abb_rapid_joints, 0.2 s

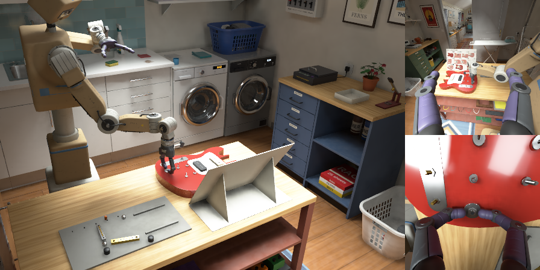R joints 23 9 13 68 40 -94 28, 388 -450 44, -2 0 -100, 10 -100 0, 21, tips 0 -20 129, 0 18 130. L joints 68 26 -47 139 -54 -21 -165, 295 -59 514, 21 -95 -21, -98 -21 0, 126, tips 0 75 146, 0 -74 147. Torso joints 675. Base. Camera -126 -1806 979, 40 79 -46, 90 -44 3
T_ROB_R: MoveAbsJ [23.1,9.4,13.4,68.0,40.1,-94.2,28.4], vmax, fine, tool0;
T_ROB_R: g_MoveTo 21.0;
T_ROB_R: Set_thumb [0.0,-19.8,129.2];
T_ROB_R: Set_index [0.0,17.8,129.8];
T_ROB_L: MoveAbsJ [67.9,25.9,-46.8,139.1,-54.3,-21.4,-164.5], vmax, fine, tool0;
T_ROB_L: g_MoveTo 126.1;
T_ROB_L: Set_thumb [0.0,74.5,146.0];
T_ROB_L: Set_index [0.0,-74.1,146.5];
Set_torso [674.8];
Set_base [0.0,0.0,0.0];

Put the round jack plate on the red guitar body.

T_ROB_R: MoveAbsJ [23.2,9.0,13.9,67.4,39.9,-93.5,28.3], vmax, fine, tool0;
T_ROB_R: g_MoveTo 6.1;
T_ROB_R: Set_thumb [0.0,-17.5,128.1];
T_ROB_R: Set_index [0.0,14.2,128.2];
T_ROB_L: MoveAbsJ [67.9,25.9,-46.8,139.1,-54.2,-21.3,-164.6], vmax, fine, tool0;
